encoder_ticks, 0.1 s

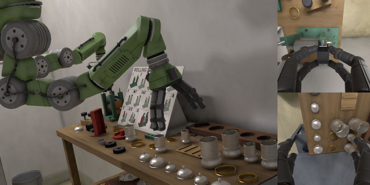R joints 45 -25 93 56 122 146 76, 380 -498 184, 14 -15 -98, 99 1 14, 126, tips 18 -74 147, 18 74 147, -18 74 147, -18 -74 147. L joints 27 50 33 23 51 -136 -68, 612 475 174, -3 0 -100, 4 100 0, 18, tips 19 15 146, 18 -19 146, -18 -18 146, -18 16 145. Torso joints 706. Base. Camera -186 -1307 430, 48 86 -16, 85 -50 -17
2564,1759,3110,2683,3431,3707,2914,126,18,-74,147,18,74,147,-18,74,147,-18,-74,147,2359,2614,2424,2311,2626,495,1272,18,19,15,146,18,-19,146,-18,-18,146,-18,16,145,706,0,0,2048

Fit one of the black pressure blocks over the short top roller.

2564,1759,3110,2683,3431,3707,2914,126,18,-74,147,18,74,147,-18,74,147,-18,-74,147,2358,2609,2432,2311,2629,491,1276,3,19,-19,125,18,27,114,-18,29,113,-18,-28,116,706,0,0,2048
